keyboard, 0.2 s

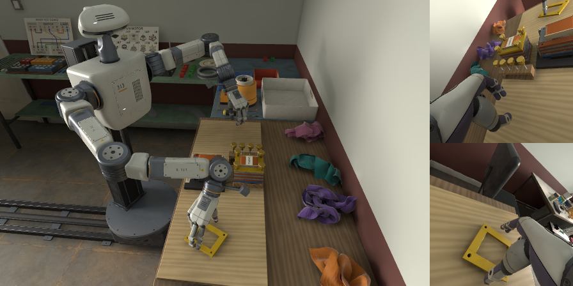R -40 759 508, -1 100 -1, -55 -1 -84, 96, tips 16 -11 124, 24 104 125, 6 105 125, -10 40 66, -21 39 60. L 87 663 1039, 0 100 0, -56 0 83, 36, tips 15 -21 124, 24 -72 125, 6 -73 125, -10 -40 66, -21 -39 59. Base. Camera 807, -1 61 79, 100 2 0

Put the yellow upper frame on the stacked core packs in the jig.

R> d1 f12
